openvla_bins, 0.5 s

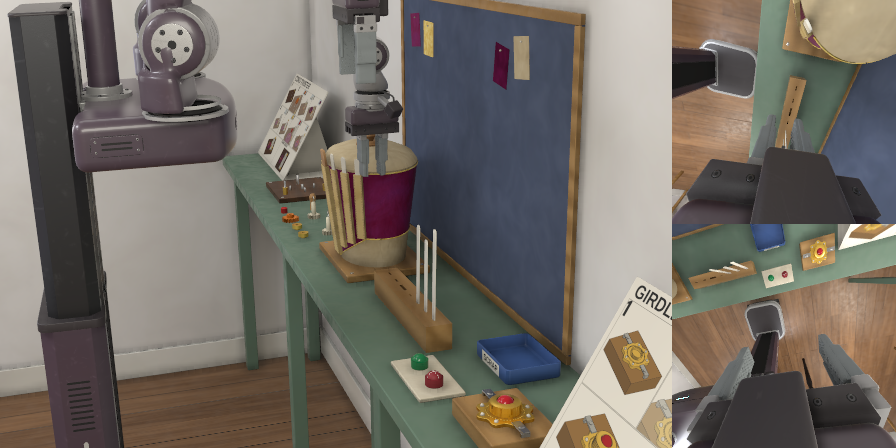R 31 -228 1411, 3 96 29, 22 28 -93, 94. L 71 -109 1864, 2 95 30, 96 -10 25, 24. Base. Camera 726, -3 -95 -30

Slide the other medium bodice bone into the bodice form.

128 128 128 128 128 128 255 171 177 58 129 128 128 66 128 128 128
